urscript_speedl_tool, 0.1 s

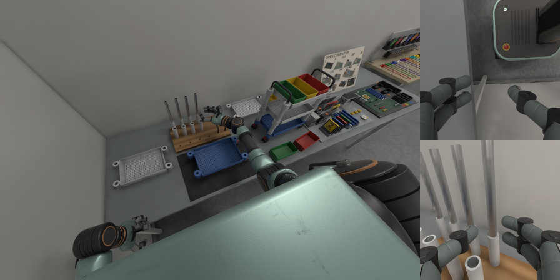R -38 595 610, -77 18 61, 62 1 78, 29, tips 0 -24 145, 12 23 147, -12 23 147. L -271 692 12, 13 99 8, 28 4 -96, 46, tips 0 32 146, 12 -31 147, -12 -31 147. Base. Head -22 55. Camera 754, 0 82 57, 100 0 0

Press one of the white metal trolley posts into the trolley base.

speedl(in_tool([0.005, -0.005, -0.009, 0.00, 0.00, 0.00]), a=5) # right
rq_move(195) # right
set_thumb([0.000, 0.000, 0.000]) # right
set_index([0.000, 0.000, 0.000]) # right
set_middle([0.000, 0.000, 0.000]) # right
speedl(in_tool([0.001, 0.008, -0.003, 0.00, 0.00, 0.00]), a=5) # left
rq_move(163) # left
set_thumb([0.000, 0.000, 0.000]) # left
set_index([0.000, 0.000, 0.000]) # left
set_middle([0.000, 0.000, 0.000]) # left
set_base([0.042, -0.008, 0.00])
set_head([0.00, 0.00])
